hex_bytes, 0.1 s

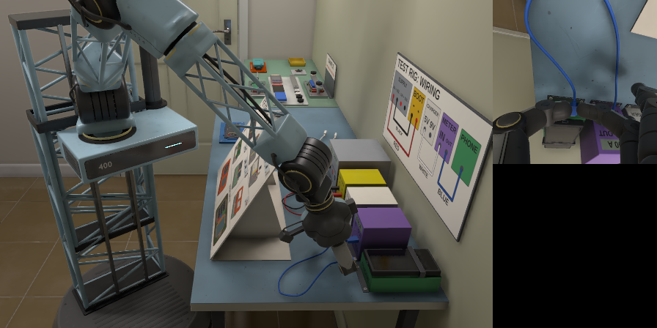R 215 630 698, 38 92 12, -18 -6 98, 5, tips 0 -16 158, 30 96 176, 0 12 161, -30 94 176. Base. Camera 683, 0 49 87, 100 -1 0

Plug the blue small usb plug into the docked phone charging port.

7CF7DE80E7FF7FF84CFFF800800800800800800800800800800800800800800800
